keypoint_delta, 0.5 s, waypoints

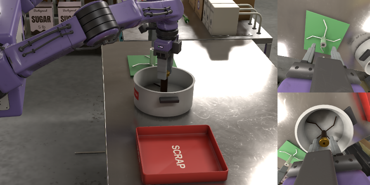R 97 609 1266, 0 100 0, -41 0 -91, 41. L 70 615 1563, 0 100 0, 17 0 -98, 54. Base. Camera 1616, 1 48 88, 100 -2 0

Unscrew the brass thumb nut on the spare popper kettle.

R500500501536501442465501557 L500500500 B500500500
